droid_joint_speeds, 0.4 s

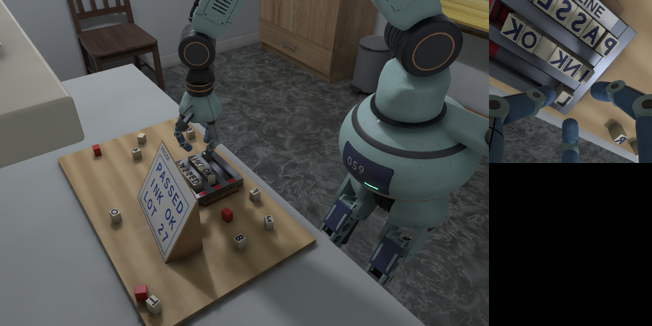R joints 32 30 114 2 28 52, 365 -252 875, 0 -6 -100, 8 -99 6, 39, tips 0 -26 146, 28 15 148, -23 13 147. Torso joints 281. Base. Camera 723 435 1429, -45 -64 -62, -82 58 0

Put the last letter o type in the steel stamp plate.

[0.00, 0.27, -0.67, 0.08, 0.41, -1.64, 0.75, 0.000, 0.000, 0.000, -0.005, -0.003, -0.001, 0.000, 0.000, 0.000, 0.000, 0.000, 0.000, 0.000]
